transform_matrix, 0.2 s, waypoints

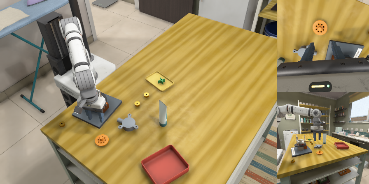R 564 -323 144, 1 -1 -100, -93 -38 0, 46. Camera 1236 -738 1025, -49 52 -70, 77 63 -7
matrix: 0.376 -0.927 0.008 0.564 -0.927 -0.376 -0.008 -0.323 0.010 -0.005 -1.000 0.144; gripper: 0.046

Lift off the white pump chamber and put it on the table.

matrix: 0.424 -0.906 0.009 0.536 -0.906 -0.424 -0.007 -0.300 0.010 -0.005 -1.000 0.184; gripper: 0.076
